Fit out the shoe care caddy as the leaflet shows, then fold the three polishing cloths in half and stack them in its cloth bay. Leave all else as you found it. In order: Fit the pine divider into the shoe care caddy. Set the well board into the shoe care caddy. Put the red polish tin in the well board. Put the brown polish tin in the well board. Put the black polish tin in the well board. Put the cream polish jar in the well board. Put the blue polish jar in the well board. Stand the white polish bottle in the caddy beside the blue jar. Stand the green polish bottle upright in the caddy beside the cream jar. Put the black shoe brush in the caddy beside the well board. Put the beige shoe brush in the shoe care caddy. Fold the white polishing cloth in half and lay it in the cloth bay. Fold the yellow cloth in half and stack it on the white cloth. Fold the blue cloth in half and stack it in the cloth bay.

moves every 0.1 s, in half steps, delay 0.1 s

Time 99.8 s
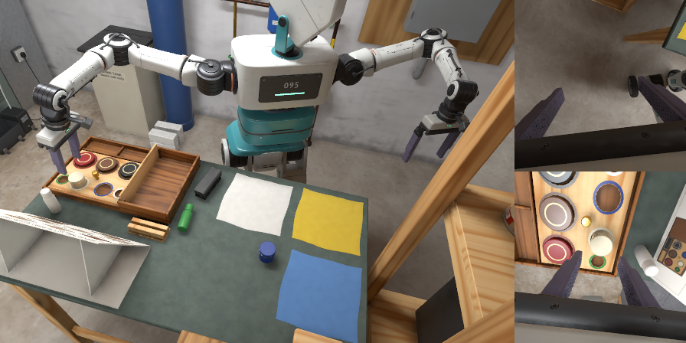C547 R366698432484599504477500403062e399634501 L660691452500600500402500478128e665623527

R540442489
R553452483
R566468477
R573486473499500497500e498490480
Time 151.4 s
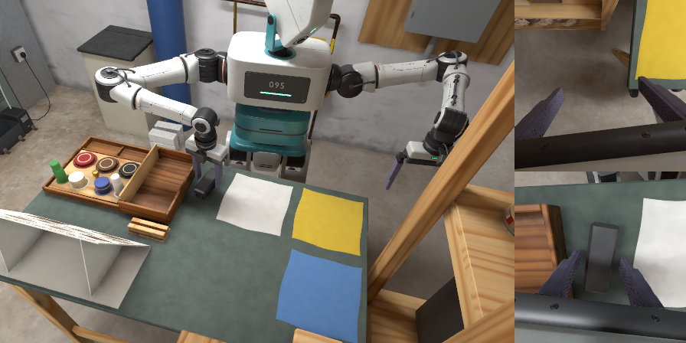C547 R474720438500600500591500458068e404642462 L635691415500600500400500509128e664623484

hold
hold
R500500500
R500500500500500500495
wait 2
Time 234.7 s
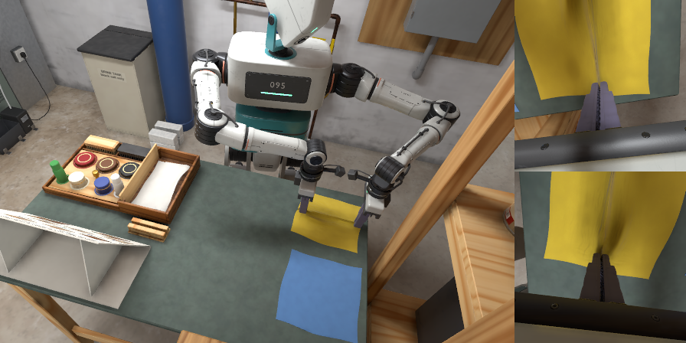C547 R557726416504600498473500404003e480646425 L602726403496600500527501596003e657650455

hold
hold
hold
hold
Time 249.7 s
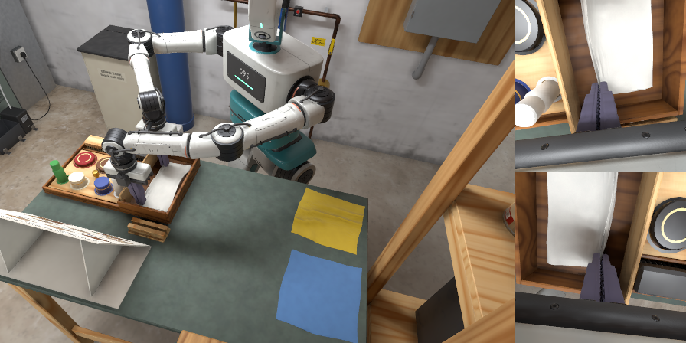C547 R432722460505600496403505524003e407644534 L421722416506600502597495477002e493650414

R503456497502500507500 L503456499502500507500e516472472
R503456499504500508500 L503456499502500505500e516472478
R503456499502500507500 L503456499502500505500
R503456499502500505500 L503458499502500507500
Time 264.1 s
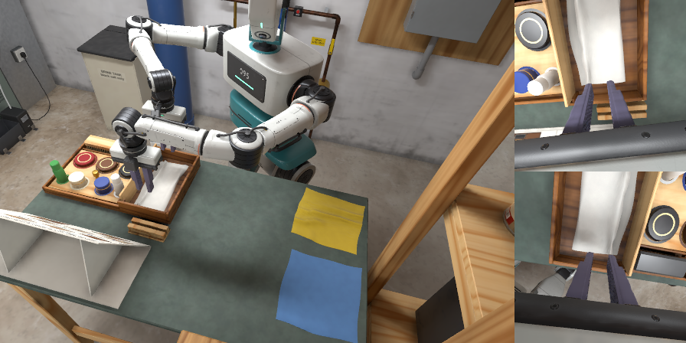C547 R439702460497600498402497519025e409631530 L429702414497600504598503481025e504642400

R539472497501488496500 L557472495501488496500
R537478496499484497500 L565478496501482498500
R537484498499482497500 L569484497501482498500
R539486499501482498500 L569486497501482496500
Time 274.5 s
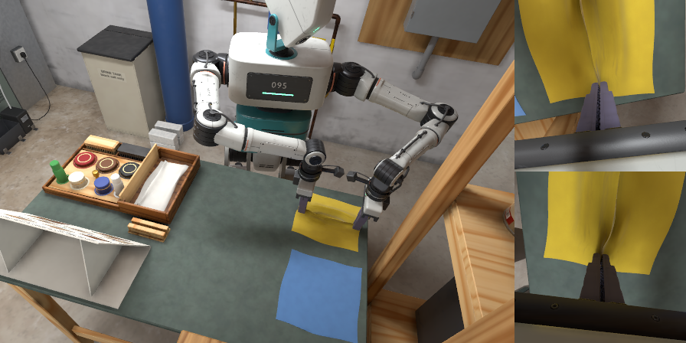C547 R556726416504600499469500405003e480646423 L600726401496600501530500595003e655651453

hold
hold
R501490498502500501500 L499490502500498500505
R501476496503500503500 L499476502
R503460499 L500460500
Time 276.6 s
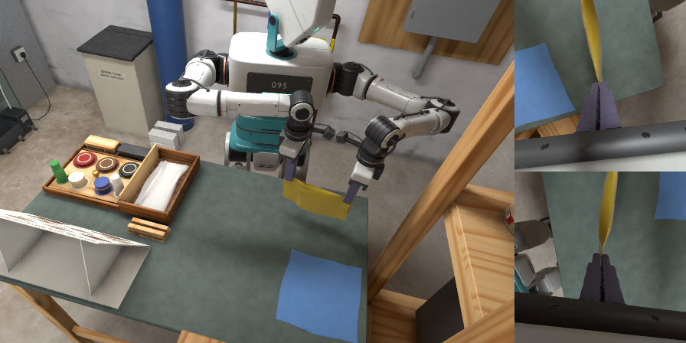C547 R540688418503600500457501410003e463626425 L582688398496600502543500590003e644638439

R452490509501512503500 L443488488499512502500e458486468
R453490507499514502500 L442490490500512500500
R453490507500514500500 L444490491500512500500
R452490509502512501500 L442490490500514500500
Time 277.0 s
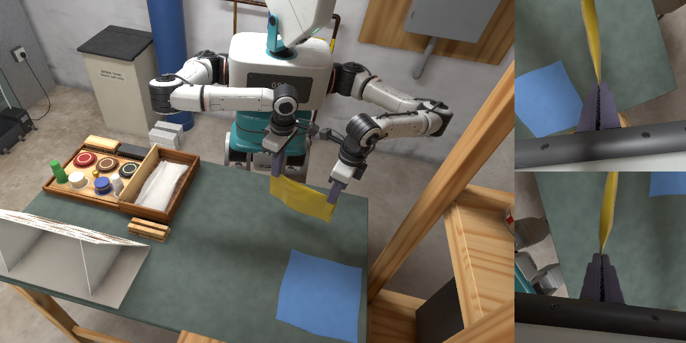C547 R528686420502600499447500415003e453624427 L567685395497600502552500585003e634635432

R455490507502512501500 L442490490499514502500
R459490507500512500500 L450492493497510501500
R464492506499510502500 L458492493497508501500
R473494503 L466494494500508500500
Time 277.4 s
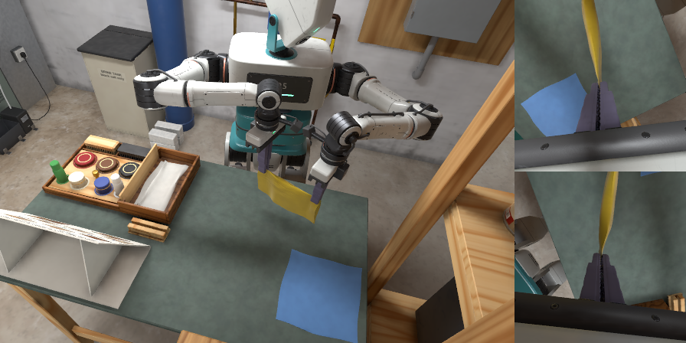C547 R518683421503600499439501420003e443624430 L555683394496600502560501580003e624634426

R482496502502504501500 L476496496500506500500
R491498501 L488498498
R497500501
hold
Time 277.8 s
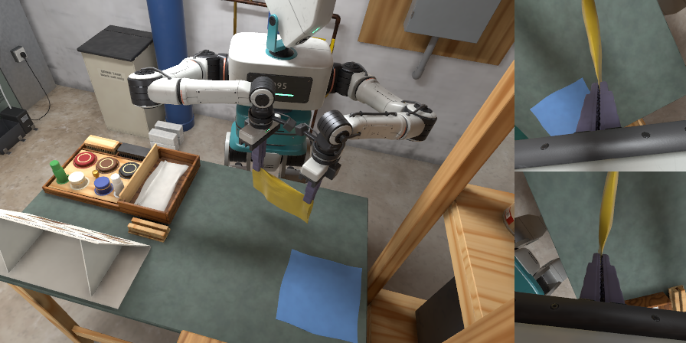C547 R515682422502600500437501422003e439624432 L551682393496600502562501578003e619633424

hold
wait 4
B500500499
B500500493
B500500482
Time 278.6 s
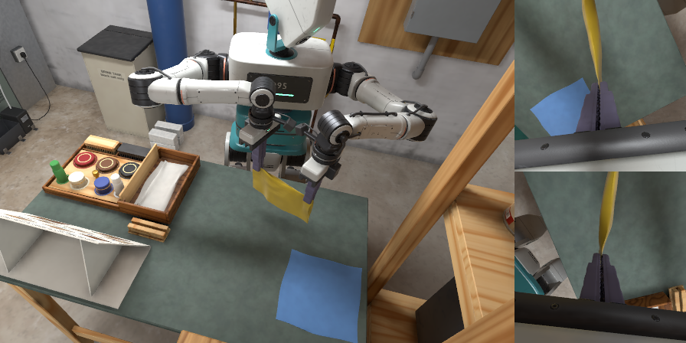C547 R515683422502600500437501422003e439624432 L551683393496600502563501578003e619633424

B500500470
B500500460
R498500499500502500500 L497500501 B500500450
R497500501 B500500441
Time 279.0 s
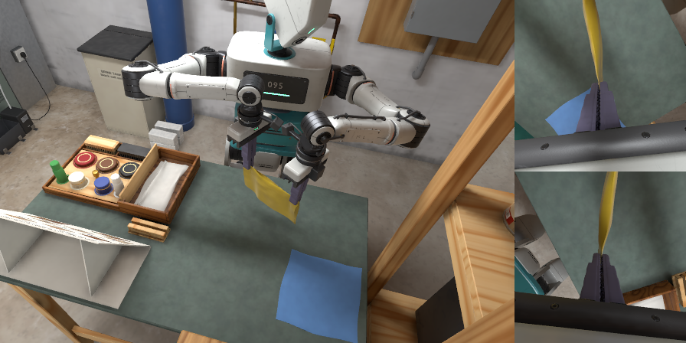C547 R506683424502600499430501429003e433624440 L539683391496600502570501571003e611633417

R497500501 L498500499 B500500434
L498500499 B500500430
B500500426
R500500500 L500500500500502500500 B500500424
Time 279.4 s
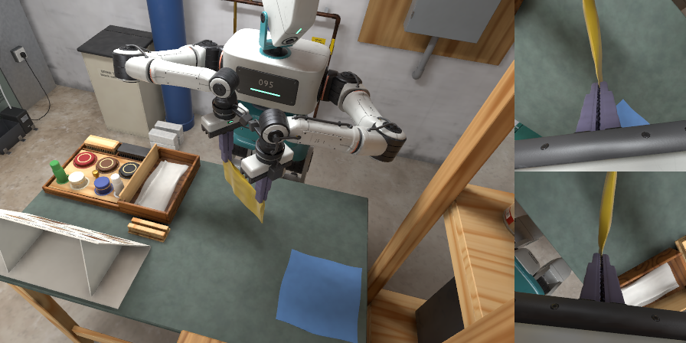C547 R488683431502600499416501446003e421624461 L513683392497600503583501555003e591633402

B500500425
B500500428
B500500431
B500500437
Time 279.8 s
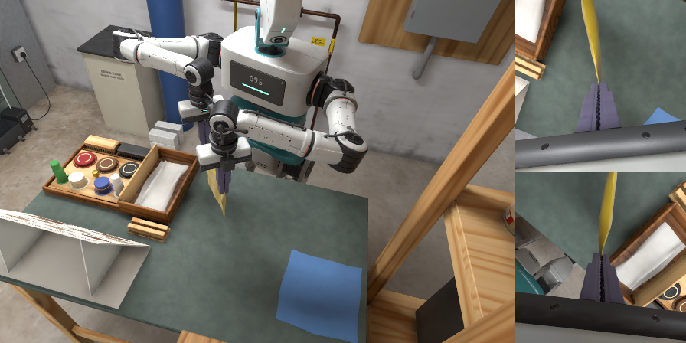C547 R471683443502600499406501466003e412624487 L487683399498600504594500534003e564633391

B500500445
B500500453
B500500463
B500500475
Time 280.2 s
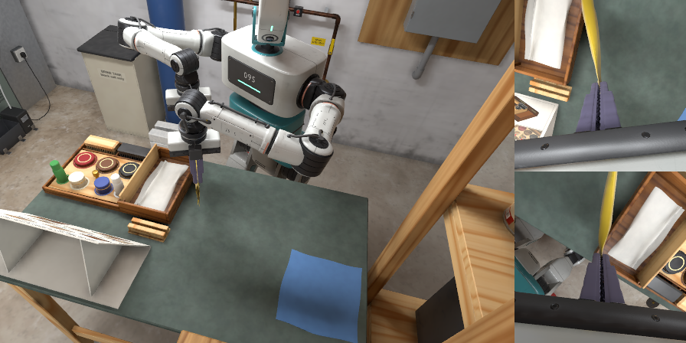C547 R461683454501600498402501482003e410624508 L469683408499600504598501518003e543633387

R501500498 L503500499 B500500486
R503500497 L503500499500498500500
L503500499
R500500500
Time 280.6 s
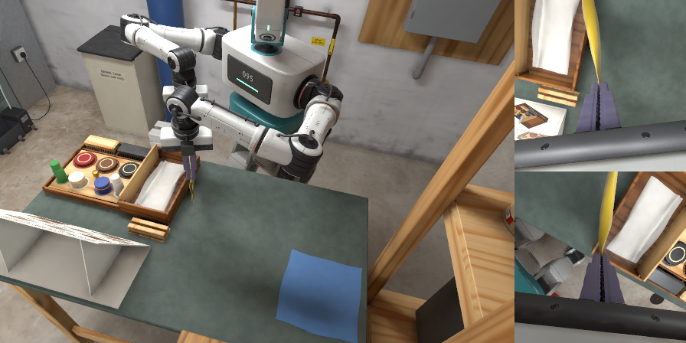C547 R459683456501600498401501486003e411624514 L466683410499600504599501515003e537633387

hold
hold
hold
hold
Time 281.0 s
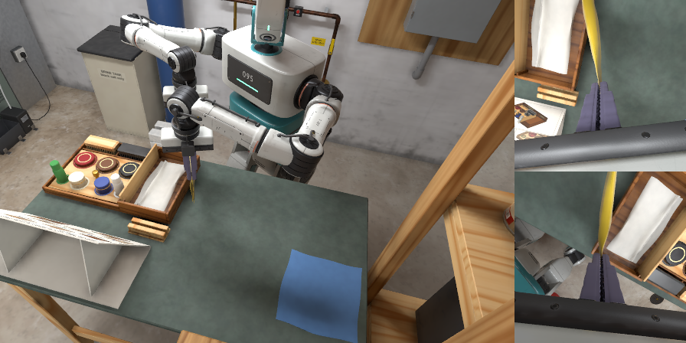C547 R459683456501600498401501486003e411624514 L466683410499600504599501515003e537633387

L498500499
R493500502499502502500 L489500500499502502500
R484500503498504506500 L476500502500504506500
R475500506499506508500 L463500504499508510500
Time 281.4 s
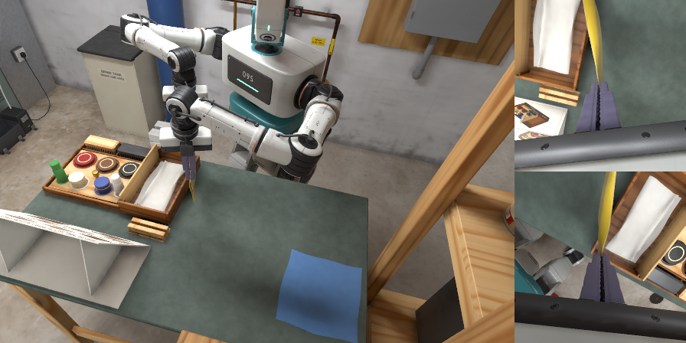C547 R458683456500600498401500487003e410624514 L465683410498600504599502514003e536633387

R470502506500508511500 L454500505498510512500
R466502505500510513500 L449500505498512512500
R466500505498512512500 L449500505500512513500
R466500505499512510500 L450500503500510513500
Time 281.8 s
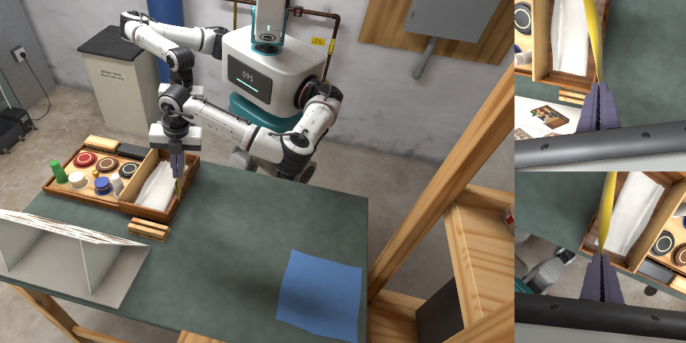C547 R452683457492600498401492493003e410622517 L454683411490599503599510506003e532634389

R468500506500510511500 L450502503500510513500
R468502506500510513500 L449502505500512513500
R468502506500512513500 L449500505500512513500
R471502504502512513500 L451500506500510513500
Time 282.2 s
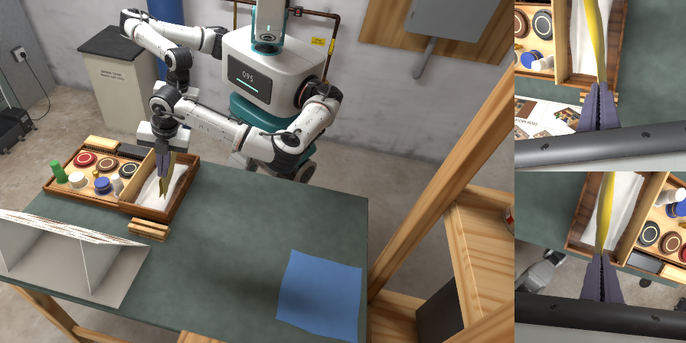C547 R445683458484599498401484501003e410621519 L445683412482598504598518499003e527635391

R471502504502510513500 L454502505500510513500
R471506504500510511500 L454506505500510511500
R469508504499510508500 L451508506501510509500e478498515
R468510506502510507500 L451508508499512508500e472502518
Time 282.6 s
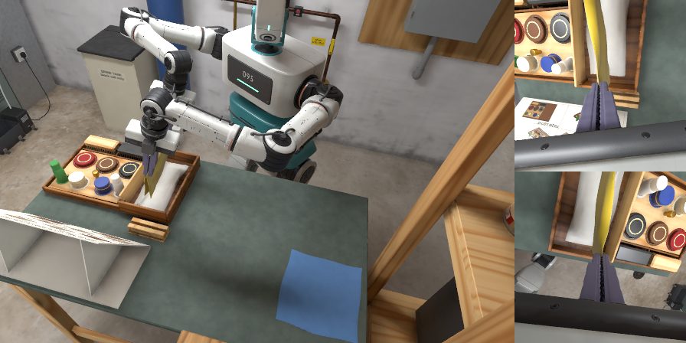C547 R438684460474597501404474510003e410620519 L433684414474596507596527490003e522637394

R468510506502512507500 L451508506499512508500e474506518
R471512503501512509500 L451512506501512509500e474508518
R473514503501512509500 L453512507501512509500e479514518
R475518504502510507500 L459518507501508509500
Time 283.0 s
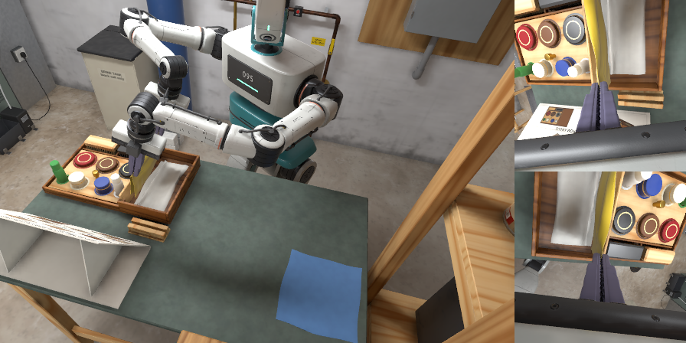C547 R431687460469595504407469518003e409621520 L422686415469595510593532481003e516638398

R477526505501506504500 L466524505500504506500
R483528505 L478526503501502503500
R490528505 L486528504
R493522502 L493524502
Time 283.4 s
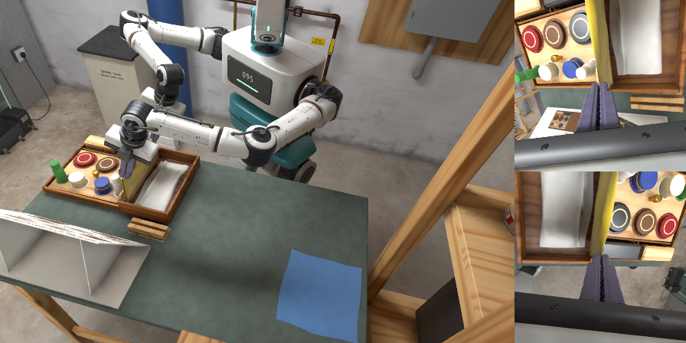C547 R427692462467594506408466521003e408623520 L415691416467593512591535479003e512641402

R496516501 L496516501
L497508501
hold
R500500500
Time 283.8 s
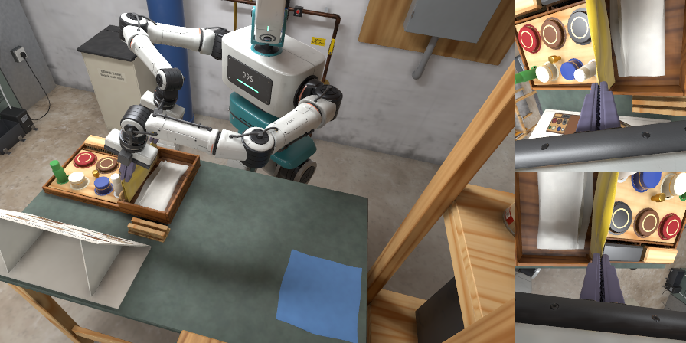C547 R426695462467594506408466521003e408625521 L414694416466593512591535479003e511643402

hold
hold
hold
hold
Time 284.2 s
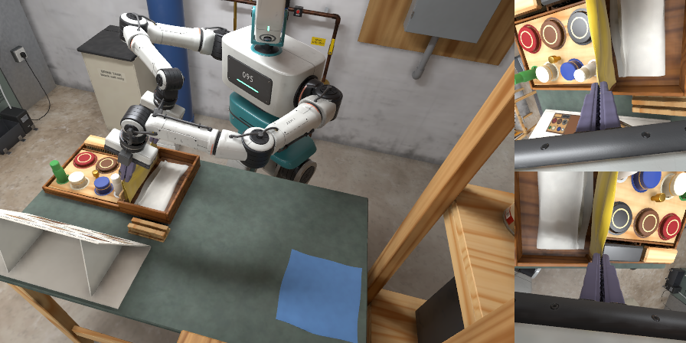C547 R426695462467594506408466521003e408625521 L414694416466593512591535479003e511643402

hold
hold
hold
hold
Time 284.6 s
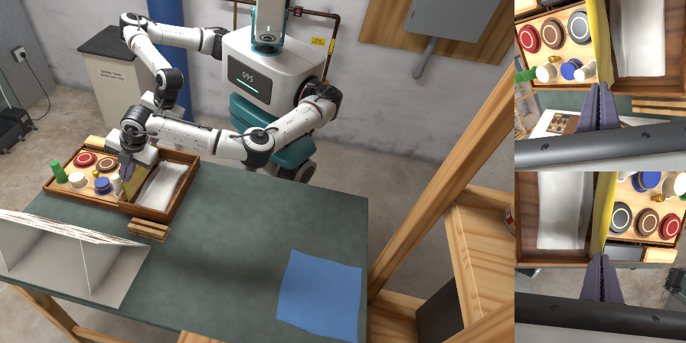C547 R426695462467594506408466521003e408625521 L414694416466593512591535479003e511643402

hold
hold
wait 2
R504504501 L504504499
R508510501 L508510501
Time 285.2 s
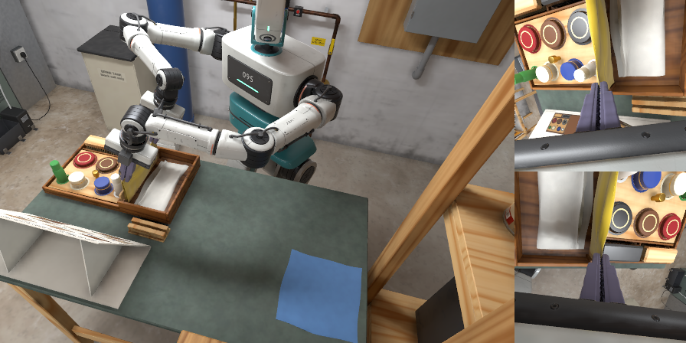C547 R426695462467594506408466521003e408625521 L414694416466593512591535479003e511643402

R513516500 L512516502
R515520501 L515520501
R519518500 L520518498
R522512497501500503500 L522512497499502502500
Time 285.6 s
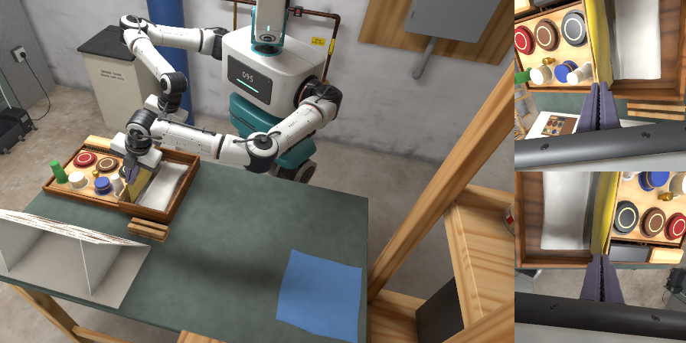C547 R429699462467594506408466521003e408627519 L417698417466593512591535479003e513645400

R523510495e511494474 L523510495
R523512495 L523512495501500503500
R523512495499500502500 L521514495
R523516495501500503500 L521516495501500503500
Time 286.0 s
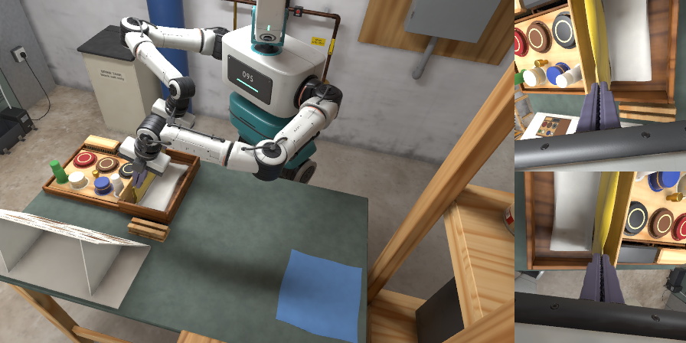C547 R434702461465594506409465521003e410627515 L422701416465593512590537478003e519648396

R520518497501500503500 L520518497
R518518496501500503500 L518518496501500503500
R518518496 L518518496
R518518496499500502500 L518518496501500503500
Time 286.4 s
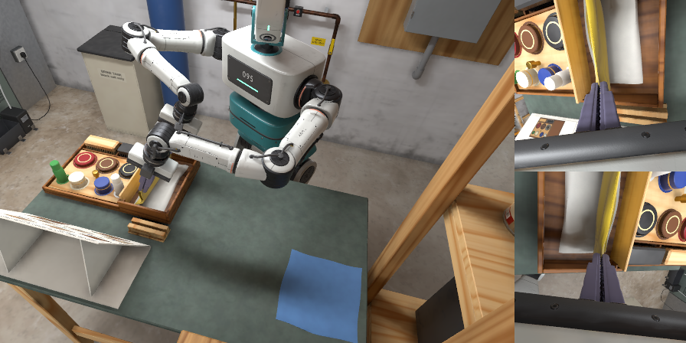C547 R438705460463593507409463521003e412628509 L426704415463592512590539479003e524651392

R518518496499500502500 L518520498
R518518498501500503500 L518520496
R516520497 L517520495e518504491
R516520497 L515520495499500502500
